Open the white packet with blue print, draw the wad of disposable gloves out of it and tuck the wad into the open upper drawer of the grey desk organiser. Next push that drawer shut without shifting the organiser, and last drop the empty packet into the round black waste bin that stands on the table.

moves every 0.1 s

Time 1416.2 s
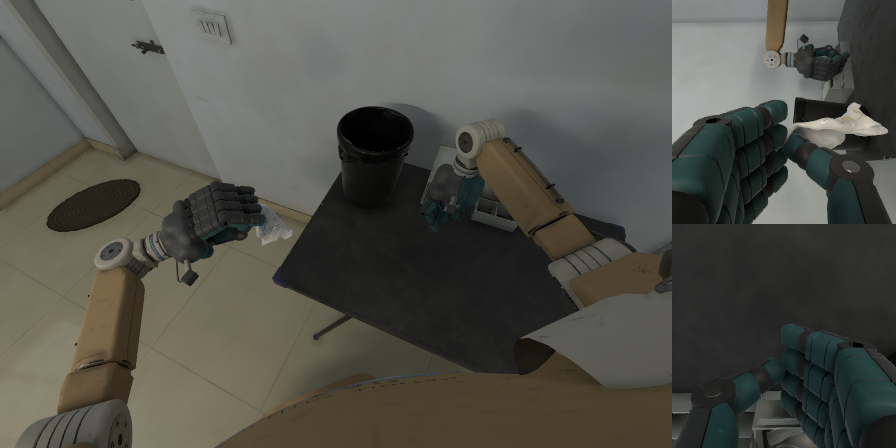C554 R576664378500600500409500542000t500487679i543507683m514507683r486507683l457507683e599600298 L453623351591489541511599501000t500511679i543493684m514493684r486494683l457494683e419614247

R504497511t500523487i500489495m500490495r500490495l500489495
R502498506t500516492i500492497m500494497r500494497l500492497
Rt500510496i500495499m500497499r500497499l500495499
R500498499t500504499i500497500m500499500r500499500l500497500
Rt500499500i500499500m500502500r500502500l500499500
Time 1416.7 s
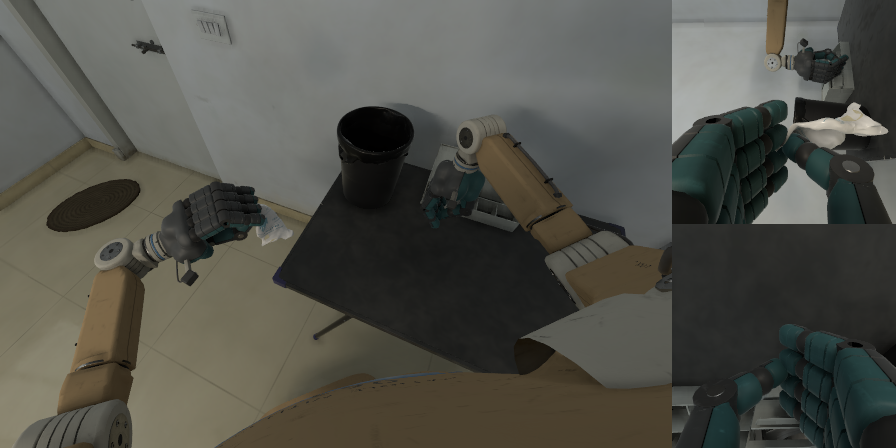C554 R577663382500600500409500542000t500490677i543506683m514506683r486506683l457506683e598599300 L453623351591489541511599501000t500511679i543493684m514493684r486494683l457494683e419614246

Rt500496502i500501501m500504501r500504501l500501501
hold
Rt500497501
R500498500i500499500m500502500r500502500l500499500
R501497502t500508496i500495498m500497498r500497498l500495498
R501497503t500518491i500491496m500493496r500493496l500491496
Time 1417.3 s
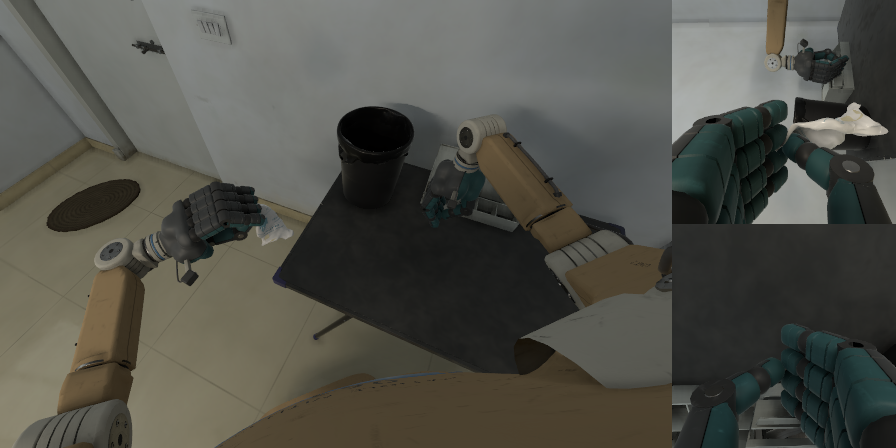C554 R578663382500600500409500542000t500488678i543507683m514507683r486507683l457507683e598598301 L453623351591489541511599501000t500511679i543493684m514493684r486494683l457494683e419614247

R501498502t500523488i500489495m500490495r500490495l500489495
R501498502t500516492i500492497m500494497r500494497l500492497
R501498502t500510495i500495498m500497498r500497498l500495498
R501498502t500504498i500497499m500500499r500500499l500497499
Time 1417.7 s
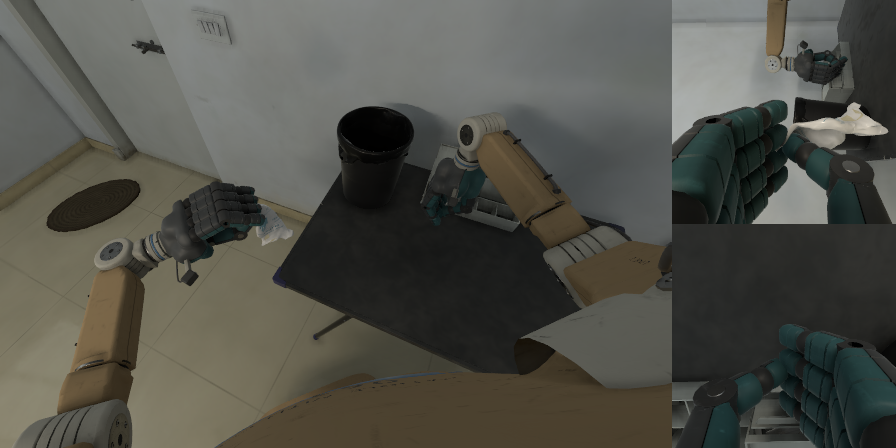C554 R578663384500600500409500542000t500491677i543505682m514505682r486505682l457505682e597598302 L453623351591489541511599501000t500511679i543493684m514493684r486494683l457494683e419614246

R501498501t500499500i500499500m500502500r500502500l500499500
Rt500495502i500500501m500504501r500504501l500500501
R500497500
R500497501m500503501r500503501
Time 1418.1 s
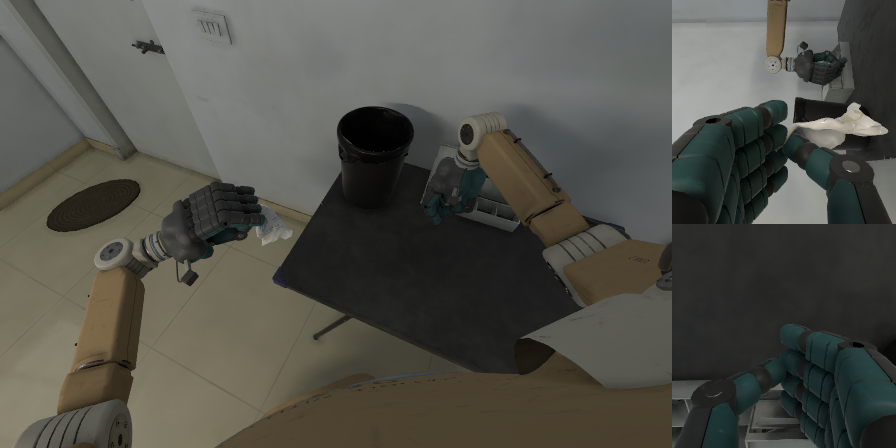C554 R579663384500600500409500542000t500488678i543507683m514507683r486507683l457507683e597597303 L453623351591489541511599501000t500511679i543493684m514493684r486494683l457494683e419614246

Ri500499500l500499500
R500498499t500503499i500497499m500500499r500500499l500497499
Rt500513494i500493497m500495497r500495497l500493497
Rt500522489i500489496m500491496r500491496l500489496
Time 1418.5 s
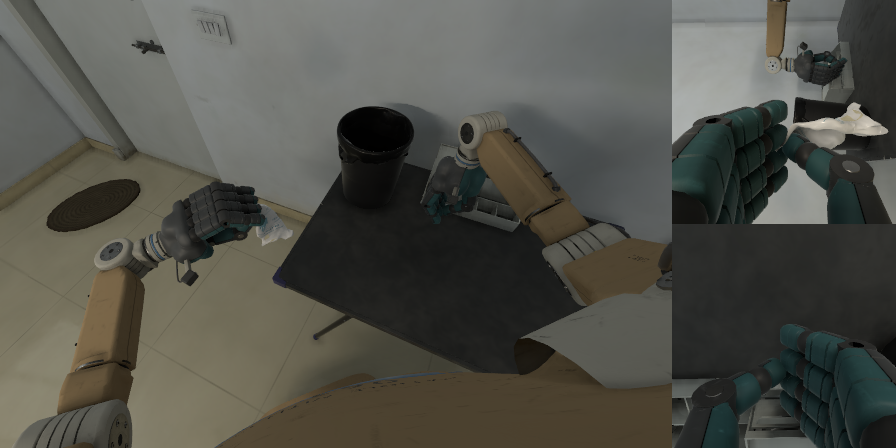C554 R579663385500600500409500542000t500489678i543506682m514506682r486506682l457506682e597597303 L453623351591489541511599501000t500511679i543493684m514493684r486494683l457494683e419614246

R500498499t500520490
Rt500513494i500494498m500495498r500495498l500494498
Rt500507497i500496499m500498499r500498499l500496499
R499498497t500502499i500498500m500501500r500501500l500498500 L500498498
R495497489t500497502i500500501m500503501r500503501l500501501 L502498498
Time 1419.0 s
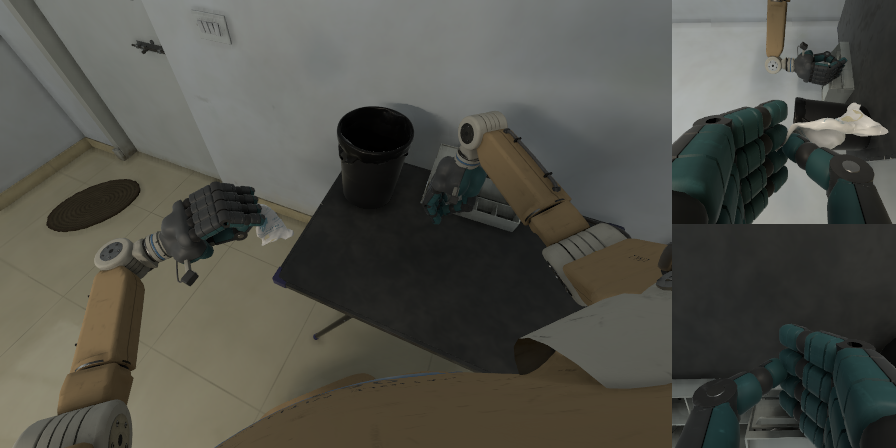C554 R579663384500600500409500542000t500490677i543506683m514506683r486506683l457506683e597597303 L453623351591489541511599501000t500511679i543493684m514493684r486494683l457494683e419614246

R492495482500499500500t500495502i500501501m500504501r500504501 L505498497
R490493480502497500500t500490502i500508501m500511501r500511501l500508501 L506497496
R489492481503495500500t500478502i500520501m500520501r500520501l500520501 L506497496
R487491483505491499500t500473501i500525500m500524500r500524500l500525500 L506498497
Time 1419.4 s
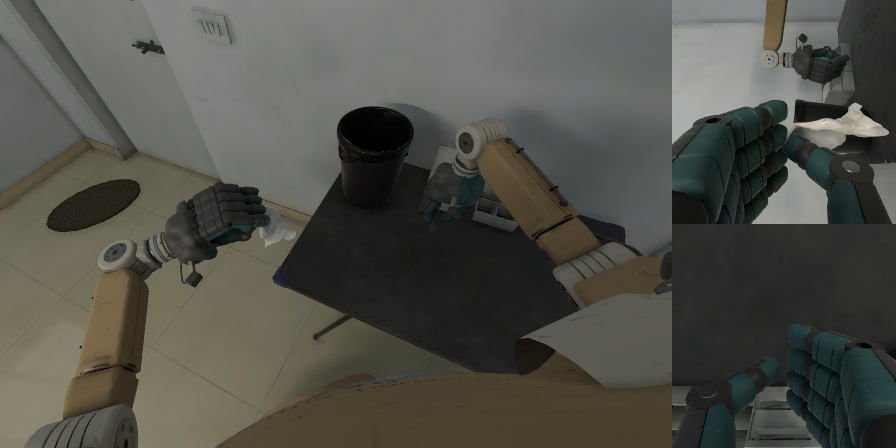C554 R574661377500600504407499537015t500478680i543519684m514519684r486519684l457519684e600600296 L455623350591489541511599501000t500511679i543493684m514493684r486494683l457494683e421615245

R485489485507487499500t500477501m500517500r500517500 L506498497
R485488486508485500500t500485500i500513499m500515499r500515499l500513499 L505498497
R485487486508485500500 L506498497
R486487487508485499500t500497500i500504500m500505500r500505500l500504500 L506497497
